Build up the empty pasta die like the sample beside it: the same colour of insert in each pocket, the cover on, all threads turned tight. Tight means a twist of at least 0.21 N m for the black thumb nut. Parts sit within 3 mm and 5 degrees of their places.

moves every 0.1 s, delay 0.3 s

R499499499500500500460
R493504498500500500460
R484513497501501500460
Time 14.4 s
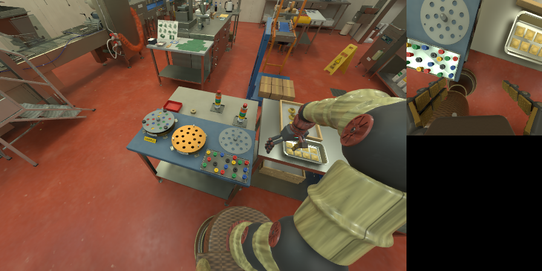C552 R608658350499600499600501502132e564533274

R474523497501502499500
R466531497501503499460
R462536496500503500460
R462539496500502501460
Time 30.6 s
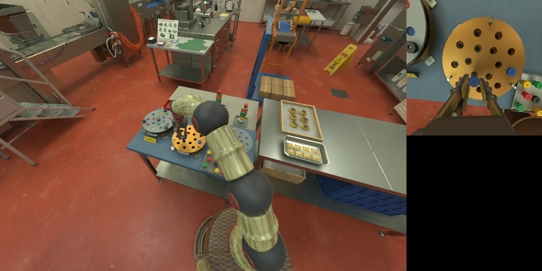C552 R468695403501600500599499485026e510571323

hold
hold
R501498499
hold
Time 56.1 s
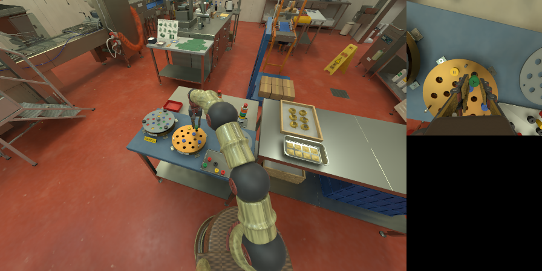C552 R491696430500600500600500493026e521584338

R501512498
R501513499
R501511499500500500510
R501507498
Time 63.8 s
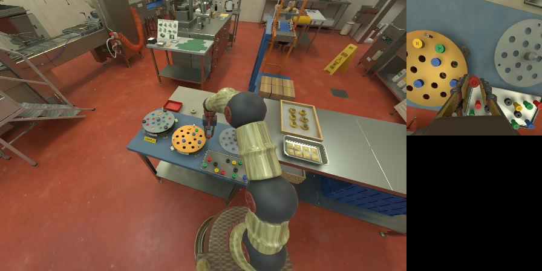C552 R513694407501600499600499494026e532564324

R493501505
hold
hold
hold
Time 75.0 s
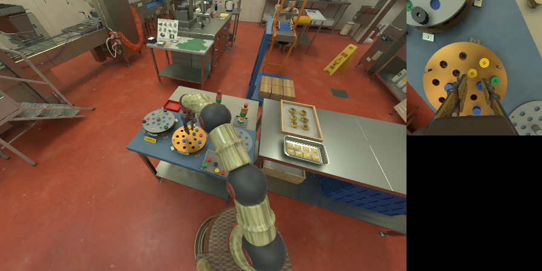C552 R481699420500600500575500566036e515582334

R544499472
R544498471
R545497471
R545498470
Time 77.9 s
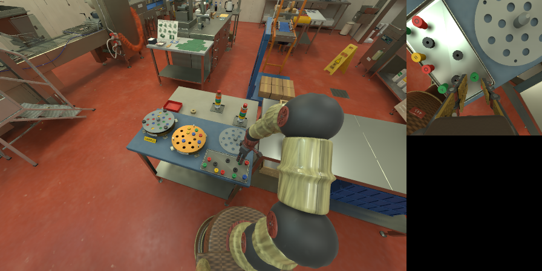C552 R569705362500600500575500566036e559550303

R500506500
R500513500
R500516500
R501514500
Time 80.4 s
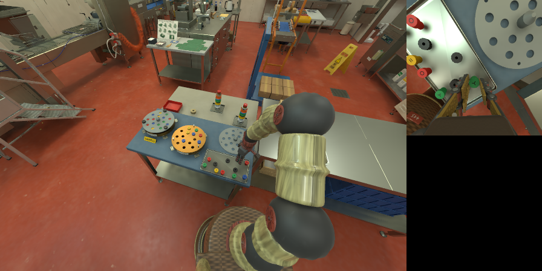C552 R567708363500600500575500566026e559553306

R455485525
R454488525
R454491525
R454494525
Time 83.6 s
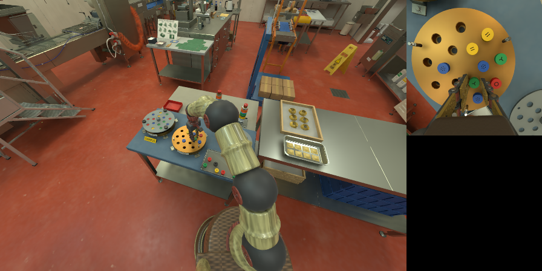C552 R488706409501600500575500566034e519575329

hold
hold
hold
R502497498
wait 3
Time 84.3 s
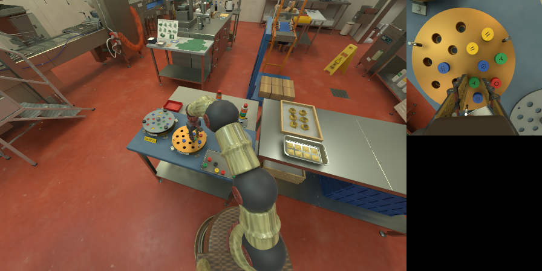C552 R488706409500600500575500566036e519575329

R503487498
R508476496
R523474489
R538482480
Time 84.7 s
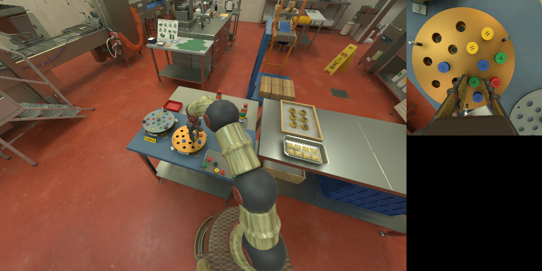C552 R489706408500600500575500566036e519575329

R546489476
R547494476
R548498476500500500500
R547499476
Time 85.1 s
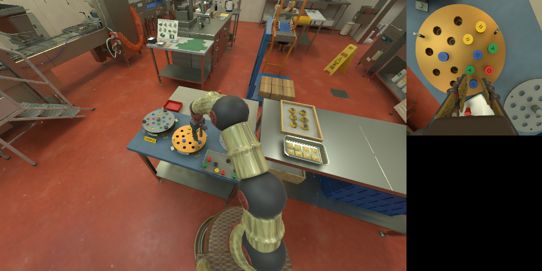C552 R498698404500600500575500566036e525566323

R548498475
R548498475
R548498475
R548498476
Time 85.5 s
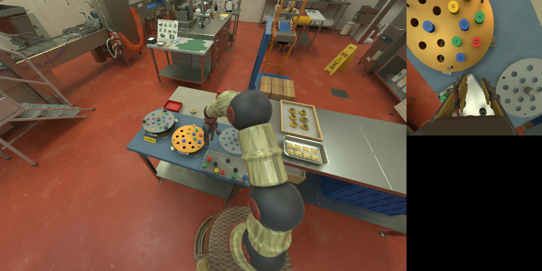C552 R517697394499600501575500566036e535558317

R548499476
R548499475
R548500476
R548501475
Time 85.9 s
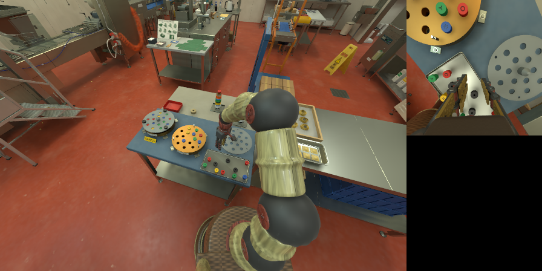C552 R537697383499600501575500566036e545552310

R548502476
R548504477
R546508476
R542511479
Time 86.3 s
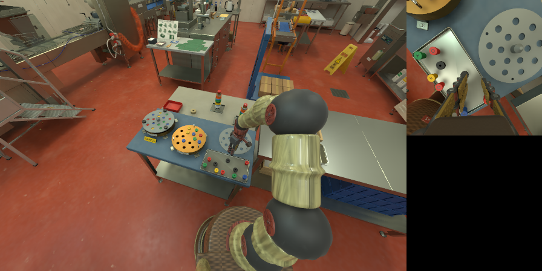C552 R557698373499600500575500566036e554549304

R530513485
R517514492
R506509496
hold
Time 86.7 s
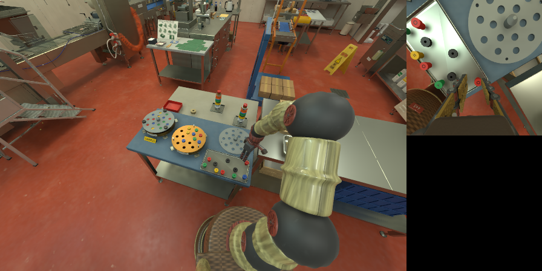C552 R576701363499600501575501566036e562549301

hold
hold
hold
hold
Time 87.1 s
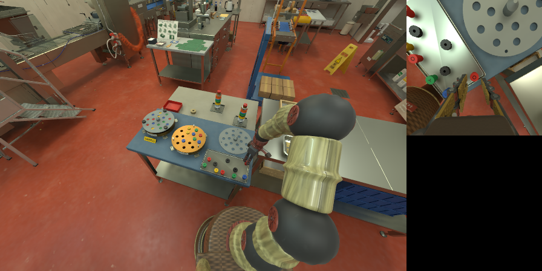C552 R581706361499600500575500566036e565551303

hold
R499499500
hold
hold
hold
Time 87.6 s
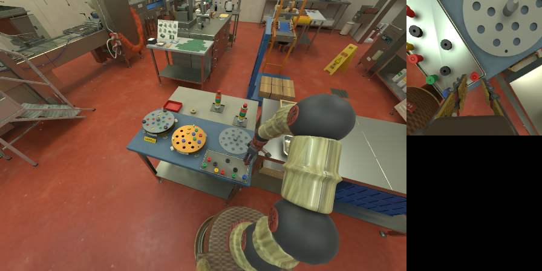C552 R581705361500600500575500566036e565551303

R500506499
R500514500
R500516500
R501513500
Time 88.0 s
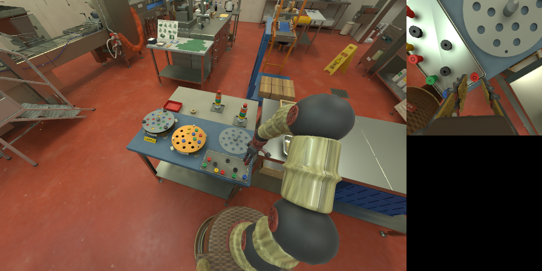C552 R581706361500600500575500566036e565551303

R500511498
R500509498
R500504499
hold
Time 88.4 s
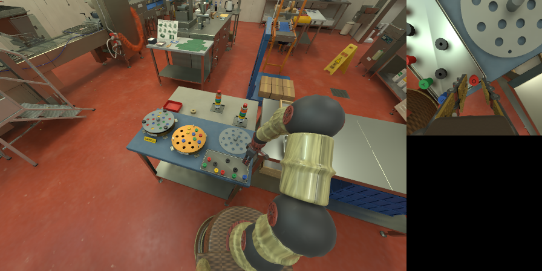C552 R581713362500600500575500566036e566555307

hold
R500498499500500500481
R500499499
hold
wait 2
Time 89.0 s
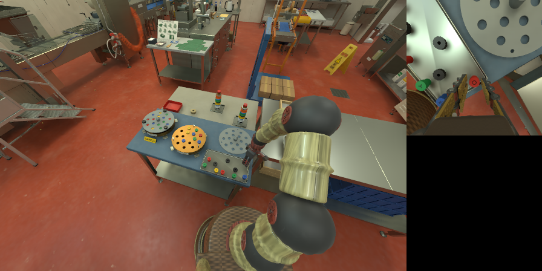C552 R581715362500600500575500566036e567556309

hold
hold
hold
hold
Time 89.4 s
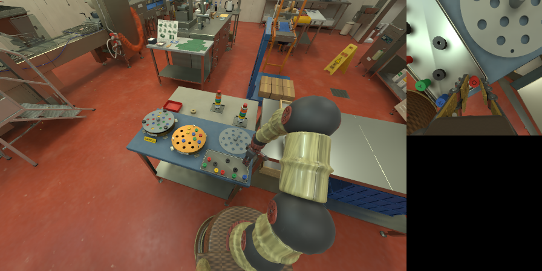C552 R581715362500600500575500566027e567557309

hold
hold
hold
R497487501
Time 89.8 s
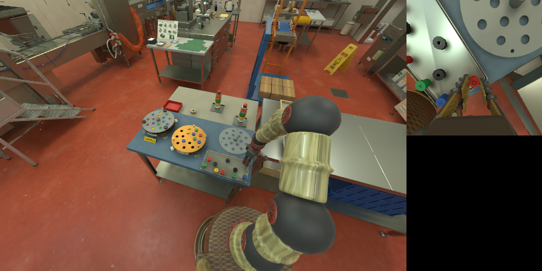C552 R581715362500600500575500566026e567557309

R491475503
R479467509
R467468513
R459472518
R455479519
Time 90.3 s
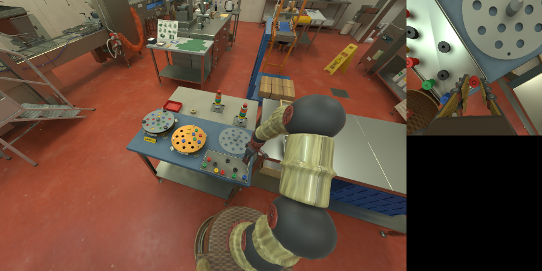C552 R578708363500600500575500566026e564554306

R453485521
R452488521
R452491521
R452492522
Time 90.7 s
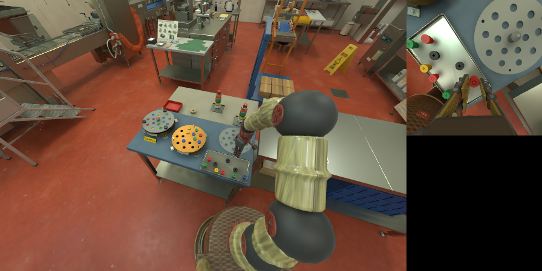C552 R561698371501600500575499566026e556549303

R451495521
R451496521
R452497521
R453497521
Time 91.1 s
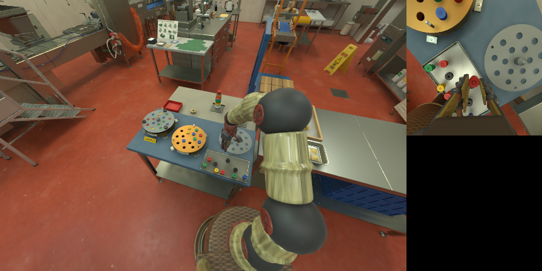C552 R540694381501600500575500566026e547550307

R453498521
R452498522
R452500521
R452499521
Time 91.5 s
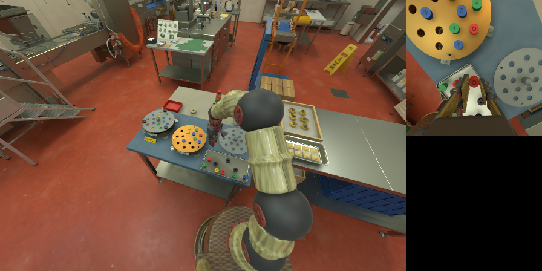C552 R519693390501600500575500566026e537554313

R453499521
R453499521
R453499520
R453499521
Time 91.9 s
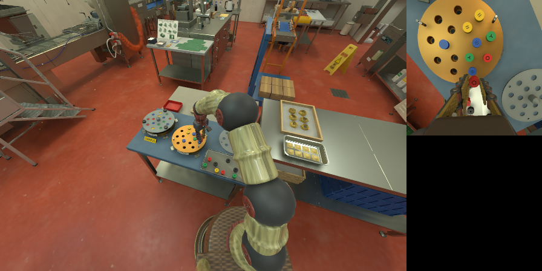C552 R498694400501600499575500566026e527561319

R454500520
R458501519
R467502514
R479502509
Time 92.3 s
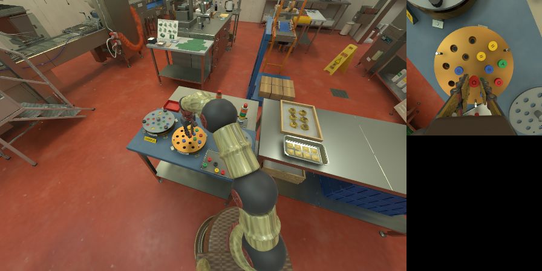C552 R478694410501600499575500566026e516571326

R491500503
R499498500
hold
hold
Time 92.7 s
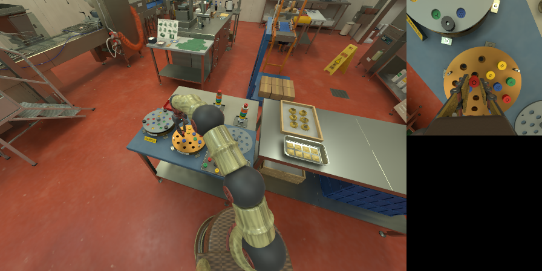C552 R465696415501600500575500566026e509580330

hold
hold
R501502500
R502506500
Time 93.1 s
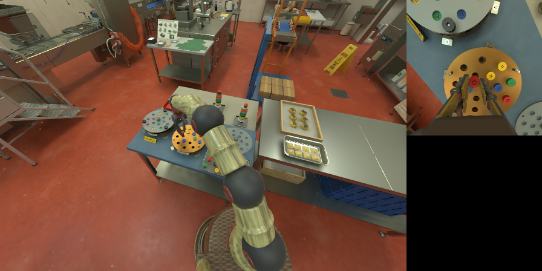C552 R465696416500600500575500566026e508581331

R503508500
R503508501
R502509500
R502512499
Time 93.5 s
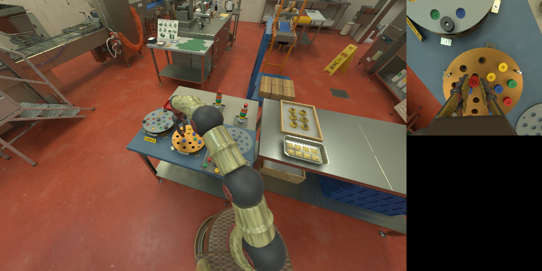C552 R465698416500600500575500566026e508582331

R501512498
R501512499500500500510
R501508499
R501502499
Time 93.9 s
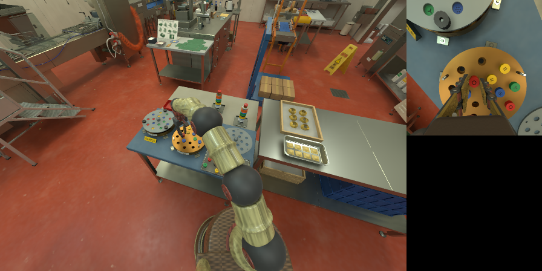C552 R465703417500600500575500566026e508585333

hold
hold
hold
hold
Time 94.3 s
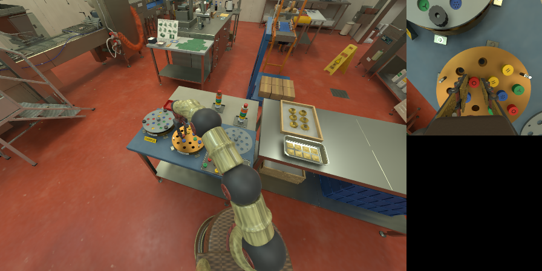C552 R465706416500600499575500566035e507587334

hold
hold
hold
R502497498
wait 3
R501486499
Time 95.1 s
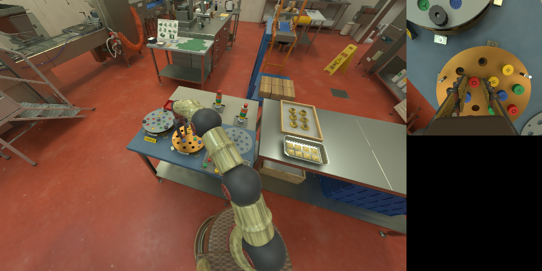C552 R465706416500600500575500566036e507587333

R503474497
R512467489
R524471479
R533481472
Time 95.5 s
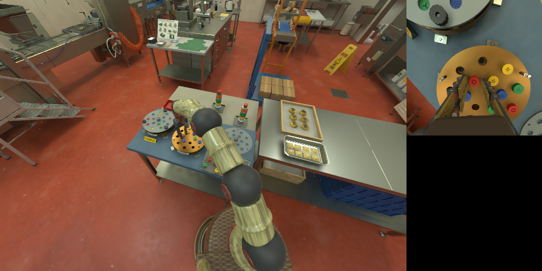C552 R466705416500600499575500566036e508586333

R538492467500500500500
R540498465
R540498466
R540498466
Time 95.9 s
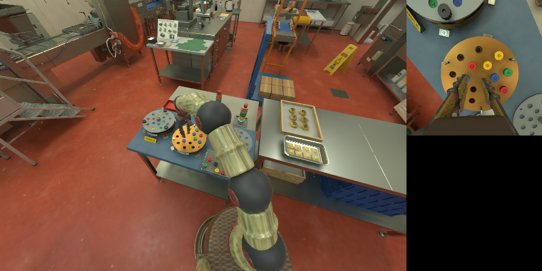C552 R474694409500600500575500566036e514572326

R540498465
R540498465
R540498465
R540498465
